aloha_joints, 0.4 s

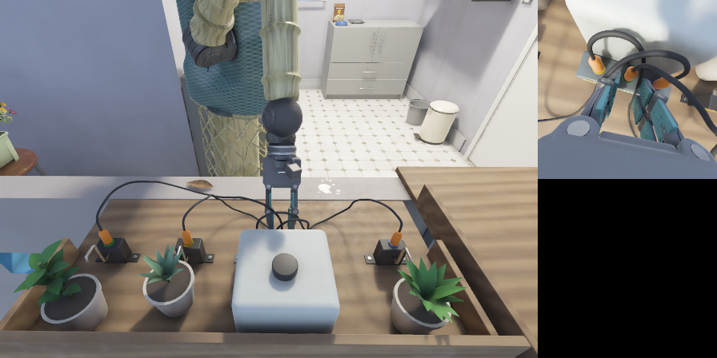R joints 140 -2 -19 113 -15 -3 44, 754 -451 95, 38 -32 -87, -65 -76 0, 32. Torso joints 678. Camera 1051 -733 559, -59 49 -64, 64 77 0
[2.442, -0.027, -0.339, 1.966, -0.262, -0.048, 0.769, 0.28, 0.678]

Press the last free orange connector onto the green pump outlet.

[2.558, -0.095, -0.317, 2.091, -0.240, -0.055, 0.779, 0.45, 0.678]
